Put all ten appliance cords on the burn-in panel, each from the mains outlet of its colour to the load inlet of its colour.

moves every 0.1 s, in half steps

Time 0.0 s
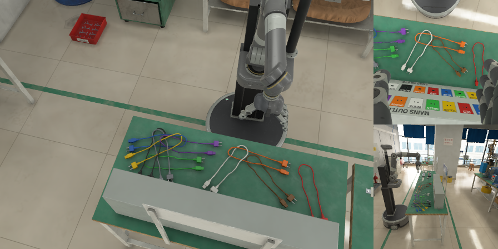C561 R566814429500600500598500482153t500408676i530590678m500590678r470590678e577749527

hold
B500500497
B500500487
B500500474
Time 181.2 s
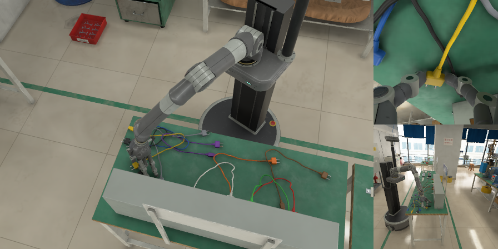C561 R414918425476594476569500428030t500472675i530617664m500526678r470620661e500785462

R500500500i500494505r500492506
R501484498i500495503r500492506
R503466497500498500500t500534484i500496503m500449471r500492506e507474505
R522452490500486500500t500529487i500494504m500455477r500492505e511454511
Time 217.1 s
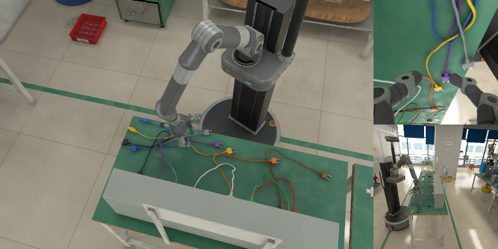C561 R487892450537593495516498599047t500464676i530625657m500534678r470624657e509747483

R563514577501438498500
R559528571500438500500
R546550554500440500500e514518462
R531568535500446500500e517542433
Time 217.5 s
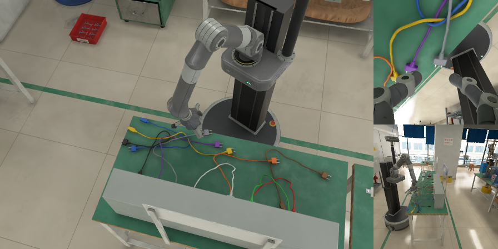C561 R499899466535593512469500595047t500464676i530625657m500534678r470624657e512746480

R515566515502460501500e517548433
R507550505502476501500e513542449
R501526503e509524473
hold
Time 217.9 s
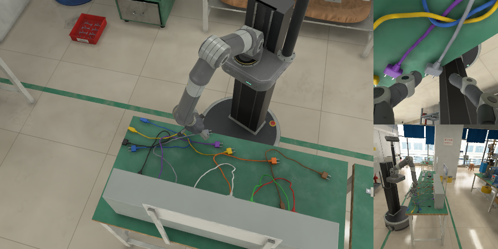C561 R501910468532593519450499587047t500464676i530625657m500534678r470624657e515755469

R500500500500500500500
hold
R500500500499500502500
R505508504498506506500
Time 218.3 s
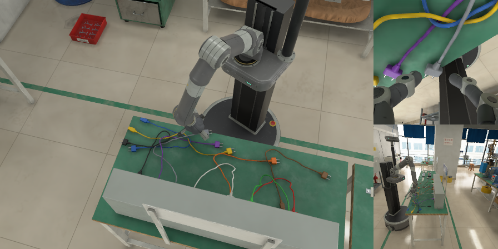C561 R501910468532593519450499587047t500464676i530625657m500534678r470624657e515755469

R510516507495512511500
R512522507493514512500
R511526505493512512500
R507526505497508507500
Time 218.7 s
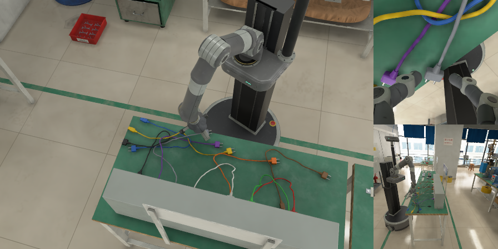C561 R503915469526596512458499591047t500464676i530625657m500534678r470624657e514754470

R506522502
R503512499
hold
hold
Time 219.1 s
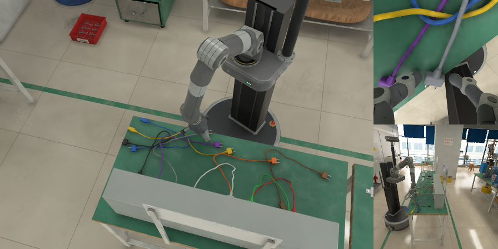C561 R504918470525596512460499591047t500464676i530625657m500534678r470624657e513756469

Rt500504500m500495500
Rt500505500m500494500
Rt500505500m500494500
Rt500505500m500494500
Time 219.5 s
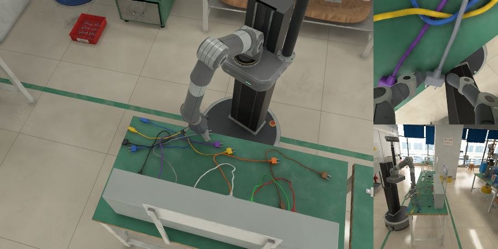C561 R504918470525596512460499591039t500467676i530625657m500529678r470624657e513756470

Rt500505500m500494500
Rt500505500m500498500
Rt500513496i500498502m500479492r500497503
Rt500527489i500495505m500459479r500493506
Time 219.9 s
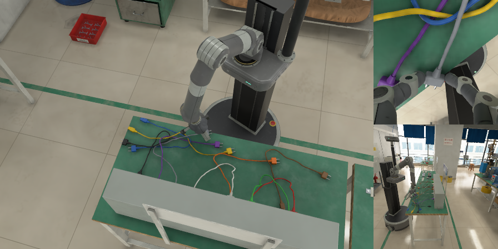C561 R504918470525596512460499591033t500470676i530624657m500526678r470624657e513756470

R499498502t500532485i500491507m500452473r500493506
R500484500t500526489i500492507m500460480r500492506
R498464499500502500500t500520493i500492506m500467486r500492506
R494440498500514500500t500515495i500492506m500474490r500492506
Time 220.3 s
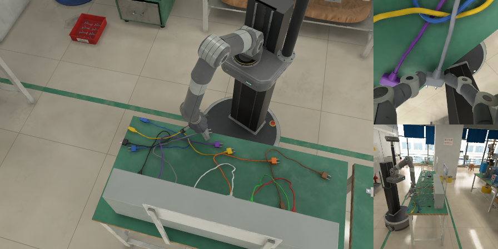C561 R504914470525596512460499592030t500472675i530615665m500525678r470614665e515753471

R493422497501528498500i500492505r500492505
R490408493501536498500t500517494i500492505m500471488r500492505
R488400493501542498500t500522492i500493504m500466485r500492505
R487398495500544496500t500525490i500493504m500461481r500492505
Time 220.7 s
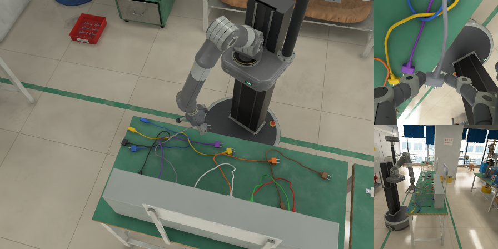C561 R502894468527596505486499599031t500471675i530605672m500525678r470605672e523739481

R485398494500544496500t500529488m500456477
R484398491500544496500t500532486i500496502m500452473
R479400487500544496500t500535483i500497501m500448468r500499500
R463414475500542496500i500497501
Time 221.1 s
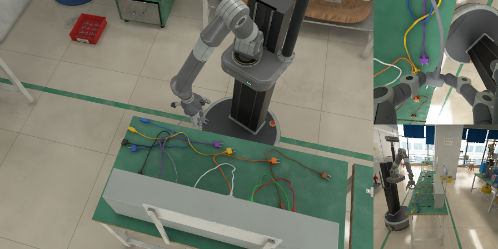C561 R498872466529595494519500598030t500472675i530599675m500524677r470599675e532727495

R444432463499542497500i500497501r500499500
R426458454499544497500i500496501r500497501
R416482447499544497500
R413496444499544497500t500534484r500497501
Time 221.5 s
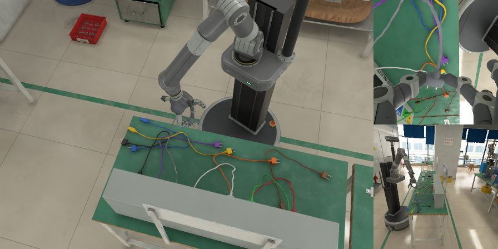C561 R483861456528595484550500586030t500472675i530594676m500525677r470596676e530728495

R413500444498544499500
R415500444496544500500
R415500444496544500500
R416502443497544501500
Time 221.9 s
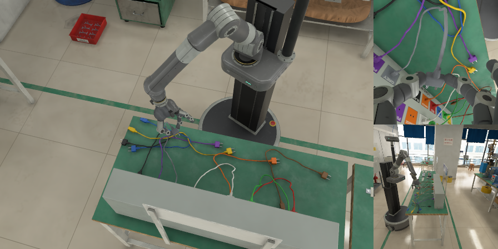C561 R464861443522594474576500565030t500472675i530594676m500525677r470595676e522735488

R416502443497544501500
R416500443496544500500
R415500444496544500500
R416506443497544503500
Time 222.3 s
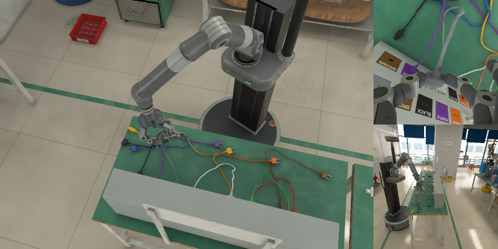C561 R446862430513594467593500536030t500472675i530594676m500525677r470595676e515744481

R418516442497544503500
R428530445497542503500
R437544454497538503500
R457546464497528503500
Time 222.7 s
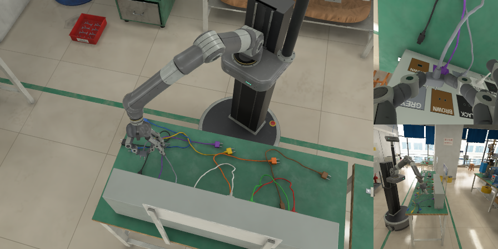C561 R429868418502593463600500505030t500472675i530594676m500525677r470595676e509755474

R473538478499518502500
R488520488499510502500
hold
R502500501t500532486m500450471r500499500
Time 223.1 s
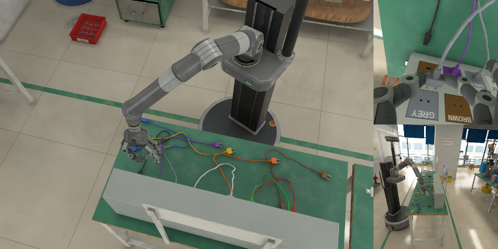C561 R426873415498593463600501496030t500472675i530594676m500525677r470595676e507760471

Rt500527489i500496502m500456477r500496502
R499500497t500522492i500493503m500463483r500492503
R494500482500502500500t500516495m500471488r500494503
R492500468t500515496i500499501m500474490r500499500
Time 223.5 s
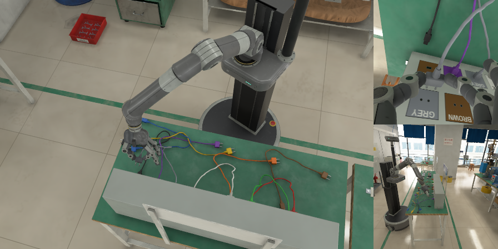C561 R425873413497593463600501496030t500471675i530588678m500525678r470588679e507760471

R489502459503504499500t500515495i500503499r500503499
R486502455t500516495i500504498r500505498
R487500458500502500500
R491498466i500503499r500503499
